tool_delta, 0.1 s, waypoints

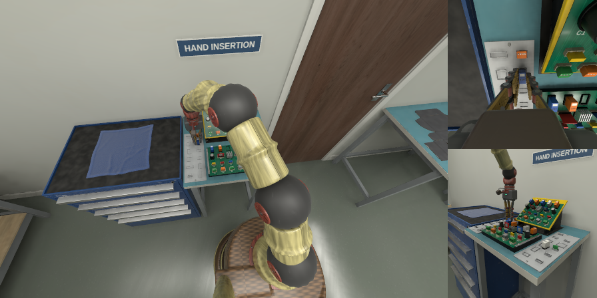R -150 782 576, 0 100 0, 99 0 14, 16. Camera 820, 0 84 55, 100 0 0

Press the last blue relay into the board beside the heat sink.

R501500499499500499491
